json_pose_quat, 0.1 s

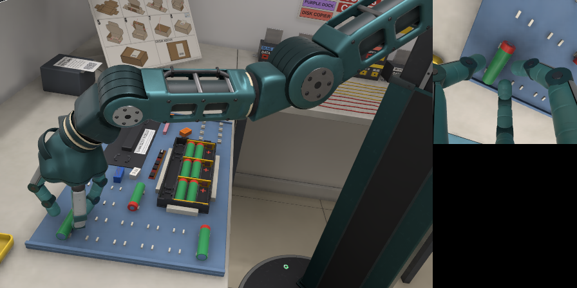R 642 -239 861, 4 -3 -100, -73 68 -5, 30, tips 0 -35 153, 15 9 153, -15 9 153. Base. Camera 769 194 1296, -59 -60 -54, -77 62 14
{"arm": {"position": [0.642, -0.239, 0.861], "rotation": [0.011, -0.400, 0.916, -0.022], "gripper": 0.030, "thumb": [0.000, -0.035, 0.153], "index": [0.015, 0.009, 0.153], "middle": [-0.015, 0.009, 0.153]}, "base": [0.000, 0.000, 0.000]}

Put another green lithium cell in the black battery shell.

{"arm": {"position": [0.642, -0.238, 0.849], "rotation": [0.010, -0.401, 0.916, -0.025], "index": [0.015, 0.008, 0.153], "middle": [-0.016, 0.009, 0.153]}}
